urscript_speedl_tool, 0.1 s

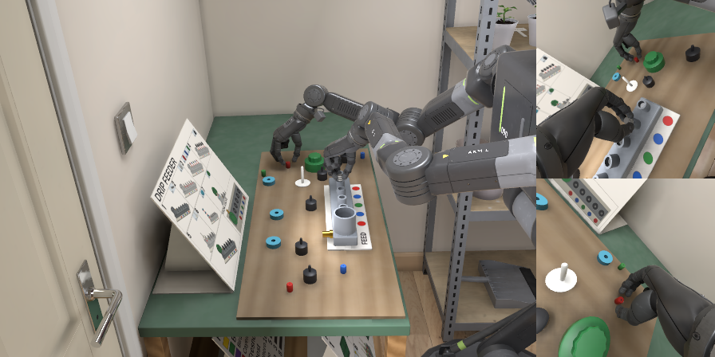R 10 804 1564, 0 100 0, -98 0 -20, 23, tips 15 26 124, 24 64 126, 7 66 125, -10 40 66, -22 39 59. L 155 754 1355, 0 100 0, 84 0 -55, 6, tips 15 -36 124, 24 -56 126, 6 -58 126, -10 -42 56, -22 -42 51. Base. Camera 843, -3 49 87, 100 7 0

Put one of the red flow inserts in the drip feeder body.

speedl(in_tool([0.008, -0.006, 0.010, 0.00, 0.00, 0.00]), a=5) # right
rq_move(214) # right
set_thumb([0.001, 0.030, 0.001]) # right
set_index([0.000, -0.023, 0.000]) # right
set_middle([0.000, -0.020, 0.000]) # right
set_ring([0.000, 0.000, 0.000]) # right
set_little([0.000, 0.000, 0.000]) # right
speedl(in_tool([0.000, 0.000, 0.000, 0.00, 0.00, 0.00]), a=5) # left
rq_move(255) # left
set_thumb([0.000, 0.000, 0.000]) # left
set_index([0.000, 0.000, 0.000]) # left
set_middle([0.000, 0.000, 0.000]) # left
set_ring([0.000, 0.000, 0.000]) # left
set_little([0.000, 0.000, 0.000]) # left
set_base([0.000, 0.000, 0.00])
